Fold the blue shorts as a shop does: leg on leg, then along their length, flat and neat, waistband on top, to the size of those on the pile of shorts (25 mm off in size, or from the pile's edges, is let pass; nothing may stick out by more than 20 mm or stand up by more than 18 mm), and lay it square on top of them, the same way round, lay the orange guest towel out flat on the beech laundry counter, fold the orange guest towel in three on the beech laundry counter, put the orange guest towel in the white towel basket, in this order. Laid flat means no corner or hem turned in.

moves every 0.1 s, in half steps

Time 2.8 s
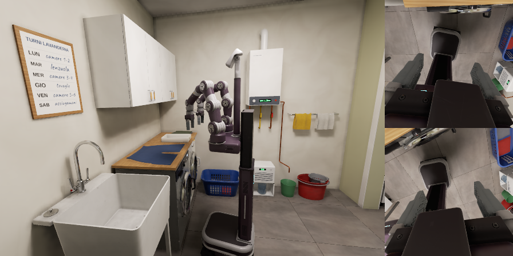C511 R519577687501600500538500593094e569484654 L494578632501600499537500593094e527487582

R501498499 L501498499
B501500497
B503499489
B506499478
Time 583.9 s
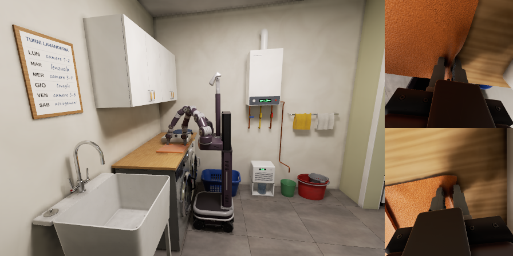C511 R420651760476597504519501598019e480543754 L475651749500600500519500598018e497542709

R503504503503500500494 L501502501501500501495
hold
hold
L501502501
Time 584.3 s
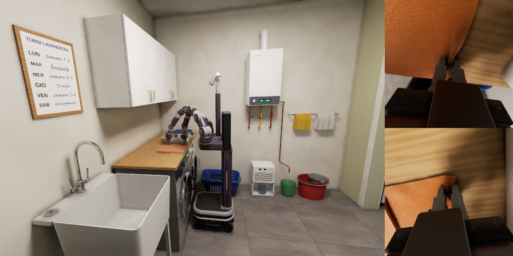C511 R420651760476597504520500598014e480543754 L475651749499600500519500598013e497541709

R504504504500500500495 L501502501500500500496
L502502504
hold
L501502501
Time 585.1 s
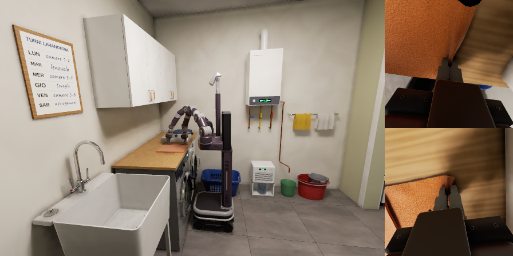C511 R420651760476597504520501598008e481543754 L475651749499600500519500598005e497542709

hold
R503506500 L500502500501500501490
R503504500
hold
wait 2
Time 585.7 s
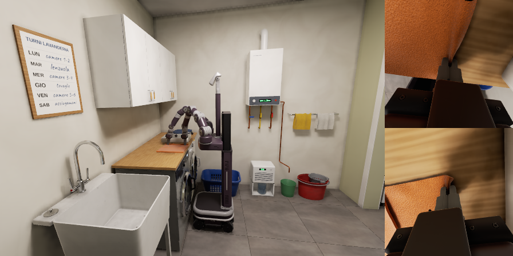C511 R420651761476597504520500598004e480543754 L475651749499600500519500598004e498542709

R503506500
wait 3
R503498500 L501496499
R503490497 L501488499
R503480494 L501480496
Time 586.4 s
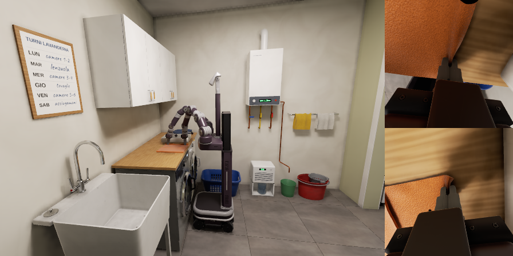C511 R420650760476597505520500598004e481543754 L474650749499600500519500598004e498541709

R502472491 L501472493
R501468490 L502468489
R499466486 L499468486
R498466482 L498466482
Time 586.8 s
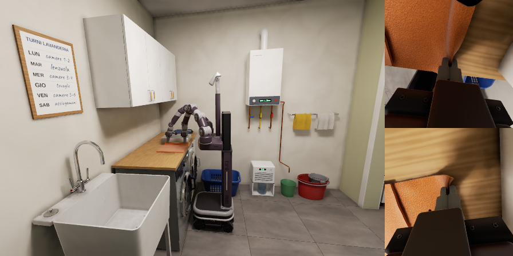C511 R420644758476597505520500598004e483539753 L474644747499600501519500598004e499537706

R499464477 L497464479
R498464472 L497462473
R497462468 L497462468499498499500
R494462462500498500500 L496464462
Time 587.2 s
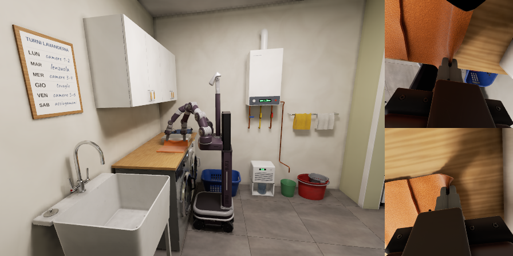C511 R419636753476597505520500598004e486536750 L473636742499600500518500598004e500531700

R495464458 L495466458
R494468452 L493468454
R493470448 L493470448
R491474441 L491472444
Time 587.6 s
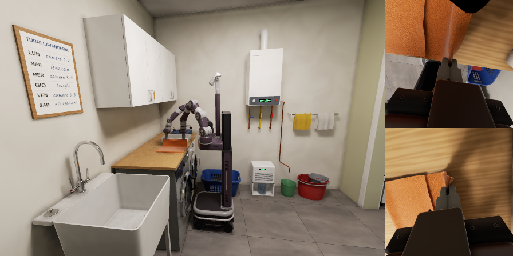C511 R417630743476597505519500598004e488534745 L472630732499600501518500598004e502526692

R491478438 L491478441
R492484437 L491484438
R492488434 L491488435
R489494434499498501500 L491494435499498499500
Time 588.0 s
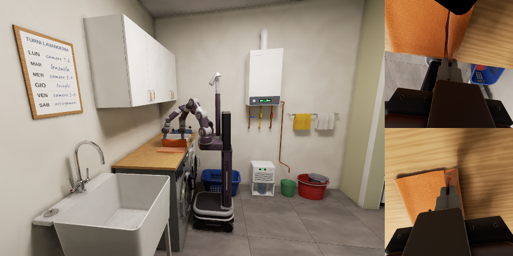C511 R415627730476597505519499598004e488535739 L469627719500600501518499598004e503521683

R491500435 L491500435
R492508437499498499500 L489506437
R491510438 L489512440
R491516441 L491518444
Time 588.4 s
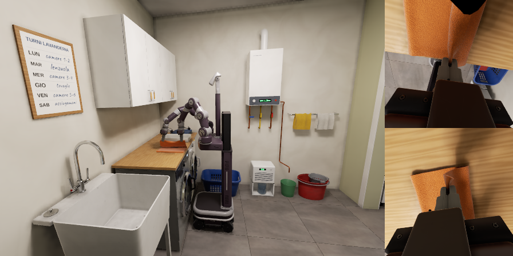C511 R413629717477597505518500598004e485539732 L467629706500600501518499598004e503520677

R494520447499498501500 L493522448
R494524452 L494524452
R495526455 L493526456
R496530462 L494528462
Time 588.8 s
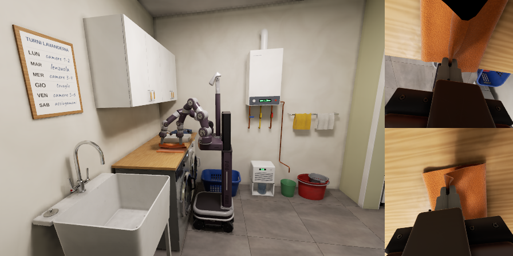C511 R411634706477597504518500598004e483545726 L465634696500600501518499598004e500520674

R497530468 L497530468
R496530475 L499530475
R497530479 L497530479500498500500
R499528483 L499530483
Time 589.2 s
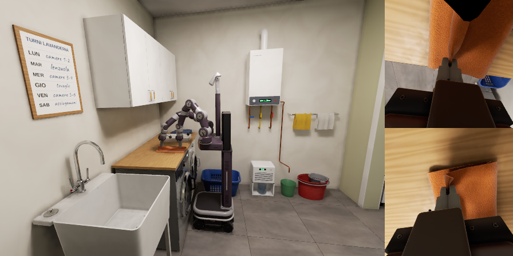C511 R410641701477597504518500598004e480551722 L464641691501600501517499599004e496523674

R499526486 L498526487
R501524490 L501524490
R501522493 L500522494
R503518497 L503520497
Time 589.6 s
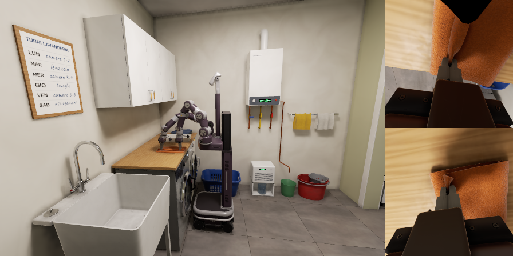C511 R410646699477597504518500598004e479555721 L464646689501600500517499599004e492526675

R501514499500498500500 L501516499
R503508500
hold
hold
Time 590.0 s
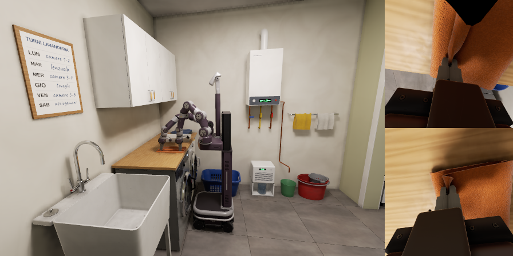C511 R410648699476597504517500599004e478556720 L464648689501600500517499599004e490527675

hold
R501500501
L501500501
L502500504
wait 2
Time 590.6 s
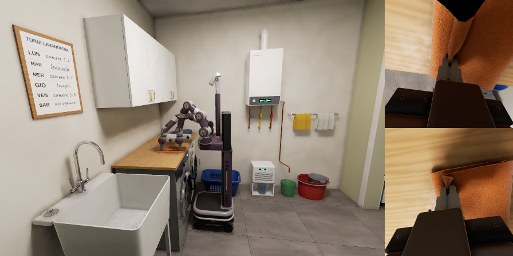C511 R410648699477597504517500599004e478556720 L464648689501600500517500599004e490527676

hold
R501498501500500500510 L501498501500500500510
R501496501500500500508 L503498503500500500508
R501494501 L503496503
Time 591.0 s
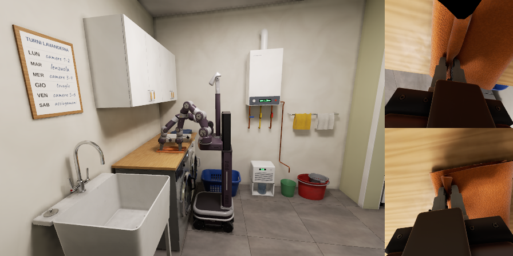C511 R410648699477597504517500599012e478556720 L464648689501600500517499599012e490527676

R501492501501500501507 L503494503499500501506
L501494501
R501494501499500501507 L501494501500502500506
R501494501
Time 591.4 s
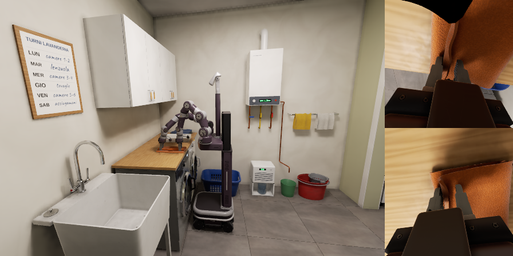C511 R410647699476597504517500599026e479556720 L464647690500600500518500598025e491527676

R501494501 L503496500
R503494497 L503496497
R503494494 L503496494
R501496490 L501496490
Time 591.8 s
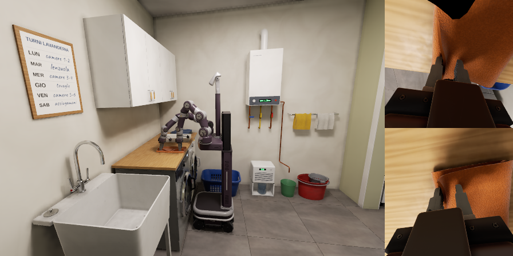C511 R410646698476597504517500599026e479555720 L464646689500600500518500598025e491526675

R499496486 L499498486
R499496483 L499498483
R499496483 L499496483499500501500
R499496483 L499494480
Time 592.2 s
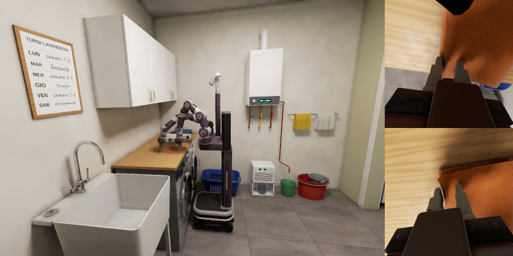C511 R409646694476597504517500599026e479557718 L463646685500600500518500598025e491526673

R499496480500502500503 L499494480499500501503
R500496479 L497494479
R499494477 L497494479
R498490482 L499494480
